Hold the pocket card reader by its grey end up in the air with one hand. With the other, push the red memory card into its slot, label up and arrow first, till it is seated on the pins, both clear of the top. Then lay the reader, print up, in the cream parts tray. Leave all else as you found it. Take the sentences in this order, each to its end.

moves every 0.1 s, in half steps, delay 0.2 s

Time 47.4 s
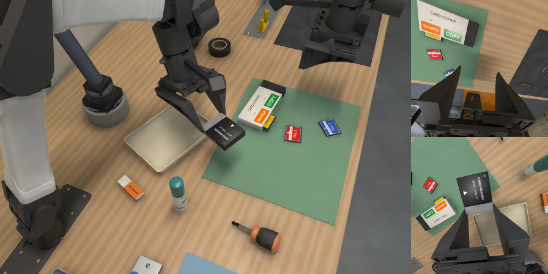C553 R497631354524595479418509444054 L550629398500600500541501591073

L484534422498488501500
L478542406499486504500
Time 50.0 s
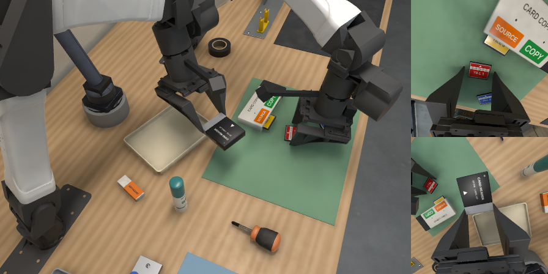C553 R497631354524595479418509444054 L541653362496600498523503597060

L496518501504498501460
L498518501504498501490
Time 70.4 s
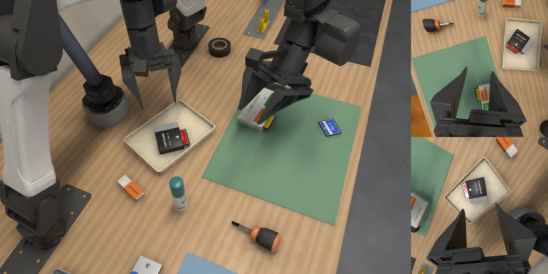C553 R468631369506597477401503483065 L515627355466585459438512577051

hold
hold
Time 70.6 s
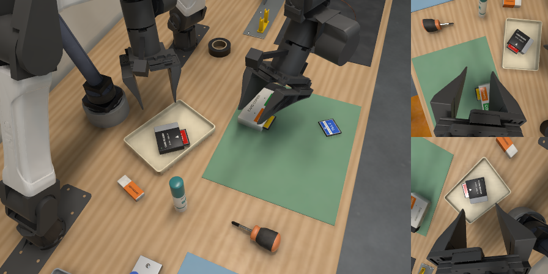C553 R468631369506597477401503483065 L515627355466585459438512577051

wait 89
L500500500
hold
hold
hold
hold
hold
hold
hold
hold
hold
hold
hold
hold
hold
hold
hold
hold
hold
hold
hold
hold
hold
hold
hold
hold
hold
hold
hold
hold
hold
hold
hold
hold
hold
hold
hold
hold
hold
hold
hold
hold
hold
hold
hold
hold
hold
hold
hold
hold
hold
hold
hold
hold
done
